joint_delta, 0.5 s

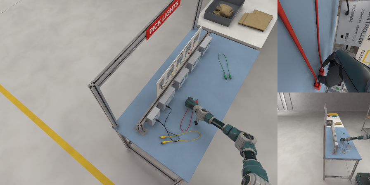R joints 11 53 -15 63 0 -24 1, 539 -649 861, 15 -78 -60, 98 18 1, 14, tips 14 26 124, 15 66 125, 6 43 74, -10 41 66, -21 39 60. Torso joints 797. Base. Camera 407 111 2252, 35 -37 -86, -82 -56 -9

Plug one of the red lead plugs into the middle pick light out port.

R502500498497502501499487t501509500i501490501m500500500r500500500l500500500 B500500500
